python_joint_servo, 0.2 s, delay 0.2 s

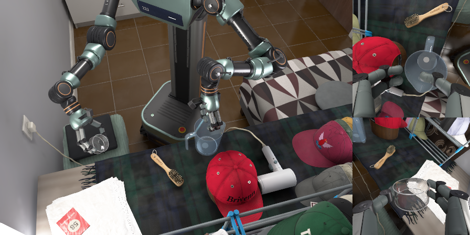R joints 55 -14 40 38 -74 -7, 706 82 892, 21 74 -63, 92 7 39, 60, tips 0 -38 145, 12 38 146, -12 39 146. L joints 6 59 128 49 -106 83, 440 414 923, 27 20 -94, -54 -78 -32, 30, tips 0 24 129, 12 -23 130, -12 -23 130. Torso joints 641. Camera 997 629 1828, -48 -31 -82, -52 86 -2
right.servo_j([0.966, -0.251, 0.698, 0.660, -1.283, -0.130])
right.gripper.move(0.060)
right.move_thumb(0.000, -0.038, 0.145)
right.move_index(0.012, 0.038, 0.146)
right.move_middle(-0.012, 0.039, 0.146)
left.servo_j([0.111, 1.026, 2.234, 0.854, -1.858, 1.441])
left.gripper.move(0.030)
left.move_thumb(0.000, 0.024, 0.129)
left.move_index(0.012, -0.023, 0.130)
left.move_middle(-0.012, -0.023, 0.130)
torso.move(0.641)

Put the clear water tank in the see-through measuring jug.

right.servo_j([0.966, -0.251, 0.699, 0.660, -1.284, -0.129])
right.gripper.move(0.045)
right.move_thumb(0.000, 0.004, 0.130)
right.move_index(0.012, 0.003, 0.137)
right.move_middle(-0.012, 0.002, 0.136)
left.servo_j([0.132, 1.024, 2.233, 0.865, -1.877, 1.439])
left.move_index(0.012, -0.023, 0.131)
left.move_middle(-0.012, -0.024, 0.131)
